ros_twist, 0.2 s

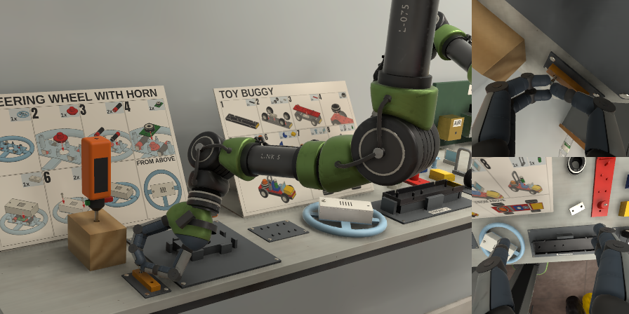R 618 -139 193, 14 5 -99, 30 -95 0, 126, tips 0 -75 146, 12 74 147, -12 74 147. L 291 538 21, 1 77 -64, -73 -43 -53, 0, tips 0 8 129, 12 -8 131, -12 -5 129. Base. Camera -691 721 524, 90 -32 -28, -31 -95 7

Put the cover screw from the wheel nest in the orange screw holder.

right_twist: {linear: {x: 0.000, y: 0.000, z: 0.000}, angular: {x: 0.00, y: 0.00, z: 0.00}}
right_gripper: {position: 0.126}
right_thumb: {thumb_x: 0.000, thumb_y: 0.000, thumb_z: 0.000}
right_index: {index_x: 0.000, index_y: 0.000, index_z: 0.000}
right_middle: {middle_x: 0.000, middle_y: 0.000, middle_z: 0.000}
left_twist: {linear: {x: 0.002, y: 0.006, z: -0.006}, angular: {x: 0.00, y: 0.00, z: 0.00}}
left_gripper: {position: 0.000}
left_thumb: {thumb_x: 0.000, thumb_y: 0.005, thumb_z: 0.004}
left_index: {index_x: 0.000, index_y: -0.013, index_z: 0.010}
left_middle: {middle_x: 0.000, middle_y: 0.000, middle_z: 0.000}
cmd_vel: {linear: {x: 0.000, y: 0.000}, angular: {z: 0.00}}
